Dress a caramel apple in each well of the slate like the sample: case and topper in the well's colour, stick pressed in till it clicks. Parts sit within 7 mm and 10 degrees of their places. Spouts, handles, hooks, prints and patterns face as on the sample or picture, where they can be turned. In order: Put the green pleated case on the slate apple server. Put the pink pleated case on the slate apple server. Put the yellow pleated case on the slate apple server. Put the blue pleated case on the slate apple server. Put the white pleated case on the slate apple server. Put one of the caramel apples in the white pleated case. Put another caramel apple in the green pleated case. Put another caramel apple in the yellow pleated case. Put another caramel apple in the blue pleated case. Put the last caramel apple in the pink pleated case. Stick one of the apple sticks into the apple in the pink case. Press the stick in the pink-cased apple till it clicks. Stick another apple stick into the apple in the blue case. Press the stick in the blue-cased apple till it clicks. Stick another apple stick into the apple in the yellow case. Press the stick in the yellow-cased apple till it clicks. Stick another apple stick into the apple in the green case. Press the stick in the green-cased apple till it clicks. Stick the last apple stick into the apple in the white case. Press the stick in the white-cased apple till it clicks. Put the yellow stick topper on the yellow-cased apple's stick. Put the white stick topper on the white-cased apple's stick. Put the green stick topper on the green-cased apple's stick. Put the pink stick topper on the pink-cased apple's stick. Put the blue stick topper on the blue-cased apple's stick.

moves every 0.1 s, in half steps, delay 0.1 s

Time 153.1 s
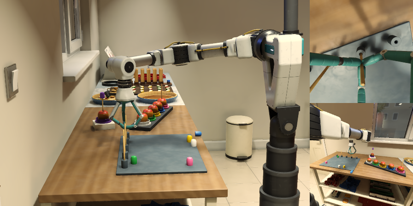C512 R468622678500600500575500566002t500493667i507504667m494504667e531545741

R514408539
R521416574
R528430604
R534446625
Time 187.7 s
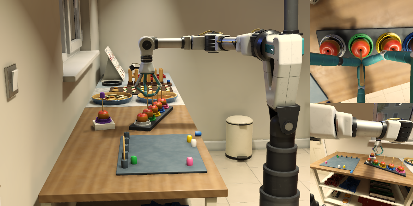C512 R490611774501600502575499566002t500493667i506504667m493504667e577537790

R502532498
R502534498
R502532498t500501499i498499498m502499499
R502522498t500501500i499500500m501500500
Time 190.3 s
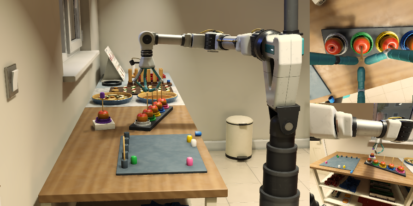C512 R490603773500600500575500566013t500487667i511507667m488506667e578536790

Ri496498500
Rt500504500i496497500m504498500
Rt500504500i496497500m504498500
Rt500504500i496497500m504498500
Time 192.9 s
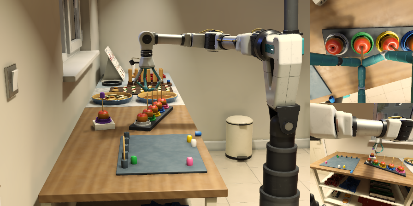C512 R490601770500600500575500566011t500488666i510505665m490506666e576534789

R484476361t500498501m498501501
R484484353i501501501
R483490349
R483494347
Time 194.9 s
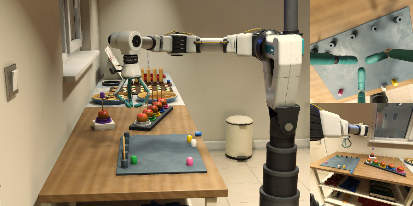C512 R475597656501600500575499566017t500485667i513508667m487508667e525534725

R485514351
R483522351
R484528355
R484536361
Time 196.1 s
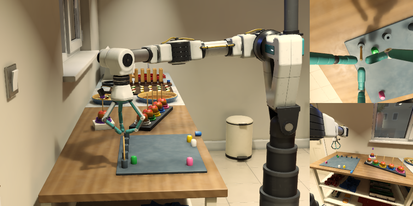C512 R470610612500600500575500566017t500485667i513508667m487508667e525538683

R504512500
R506528499
R506550499
R504564500t500502500i498499500m502499500
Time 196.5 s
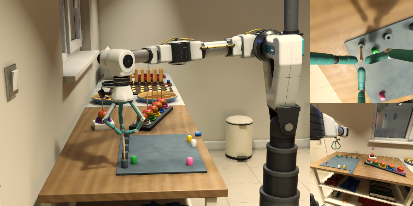C512 R470612612500600500575500566017t500485667i513508667m487508667e525540683

R504570498t500502499i497498499m502498499
R504566498t500502500i498499500m501499500
R504554498t500502499i498499499m502499499
R502542500t500500501i500500501m500500501
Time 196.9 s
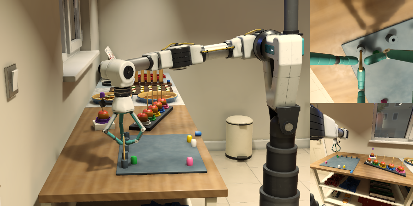C512 R470623612500600500575500566013t500487667i511506667m489506667e526545682

R502526500
hold
hold
Rt500503500i497498500m503499500
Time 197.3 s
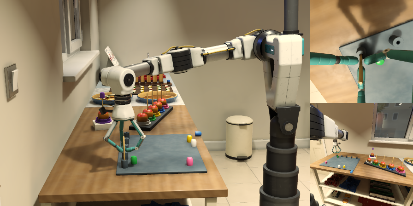C512 R470627612500600500575500566013t500487668i511506668m489506668e526547682

Rt500505500i495497500m505498500
Rt500505500m504497500
Rt500505500i495497500m504497500
Rt500501499i498499499m501499499
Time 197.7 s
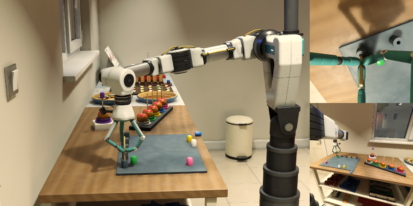C512 R470627612500600500575500566004t500492668i507504668m493504668e526547682

Rt500503497i496498497m504498497
hold
hold
R502480498
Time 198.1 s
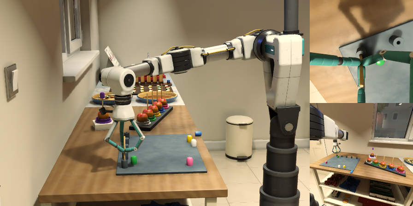C512 R470627612500600500575500566002t500492667i506504668m493504667e526547682

R502462498
R502440500
R504428504
R506414523
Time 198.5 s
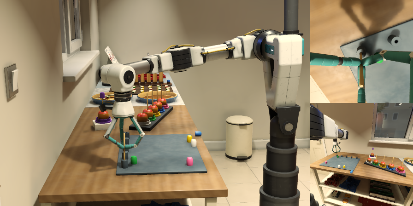C512 R470622612500600500575500566002t500492667i506504667m493504667e525543683

R509406549
R511416587
R514430617
R516448639
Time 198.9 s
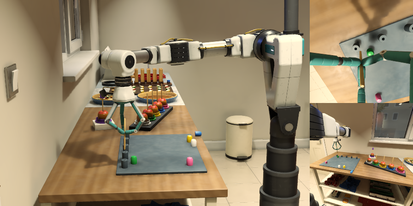C512 R471609621500600500575500566002t500492667i506504667m493504667e523537697

R518456647
R519464651
R519470651
R519476651
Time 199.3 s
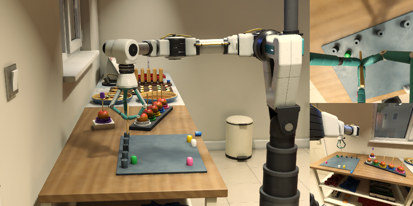C512 R473602644499600499575501566002t500492667i506504667m493504667e524535720

R519482651
R519488653
R519492653
R519496653
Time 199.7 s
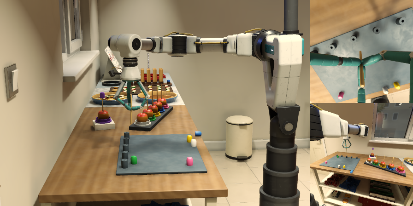C512 R475600668499600500575501566002t500492667i506504667m493504667e531535741

R519496653
R519498653
R517498653
R517498653
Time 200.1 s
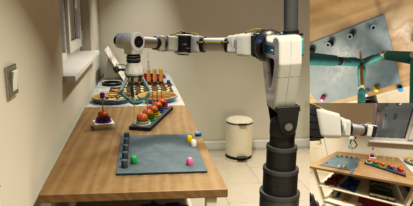C512 R478599692500600500575501566002t500493667i506504667m493504667e540536759

R517498653
R519498653
R519500653
R519504653e577496571
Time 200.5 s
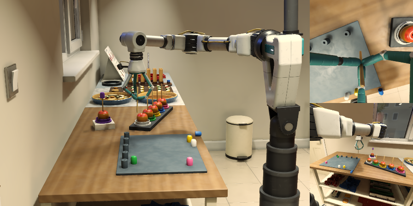C512 R480600716500600499575500566002t500493667i506504667m493504667e552536772

R519512651
R516520645t500502499i497497497
R517528635
R512532603
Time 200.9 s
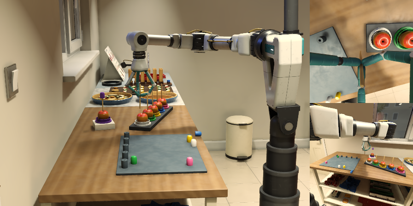C512 R482602740500600499575500566002t500492667i506503667m493504667e563536781

R509534569
R506524536
hold
hold
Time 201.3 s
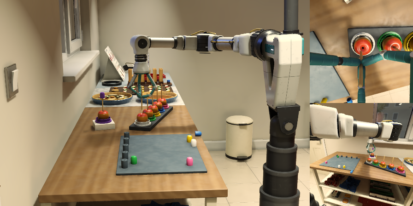C512 R483607751500600500575500566002t500492667i506503667m493504667e567537784

hold
hold
R500510498500500498500
R500522498497500494500
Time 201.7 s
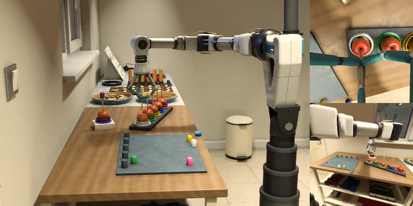C512 R484608752500600500575500566002t500492667i506503667m493504667e567537784

R500532498
R500534496
R500532498i497499498m504499497
R502532498
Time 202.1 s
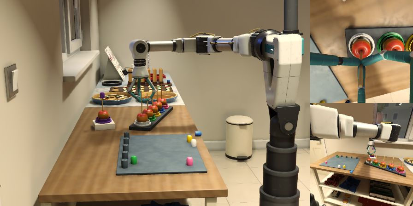C512 R483613752503600499575499566002t500492667i506503667m494504667e565539783

R502534498
R502534498i497498499m503499499
R502524498t500501500i499499500m501499500
Rt500499500i501500500m499500500
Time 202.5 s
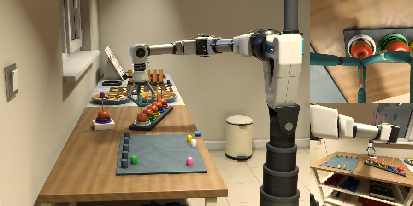C512 R483619752503600499575499566003t500492667i507504667m494505667e565541783

Rt500498500i501501500
Rt500498500i502501500m498501500
Rt500497500i502501500m498502500
Rt500496500i504502500m497502500
